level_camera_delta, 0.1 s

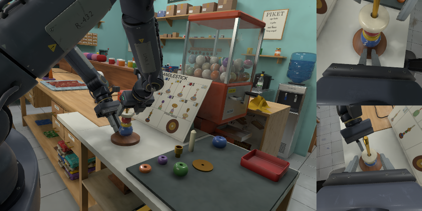R -96 230 728, -38 71 59, 85 1 53, 66. L -142 321 771, 52 76 -39, -59 0 -80, 13. Base. Camera 355, 2 26 97, 100 -9 0

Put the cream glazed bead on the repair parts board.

R493506512500500500500 L500508500501500501499 B500500500
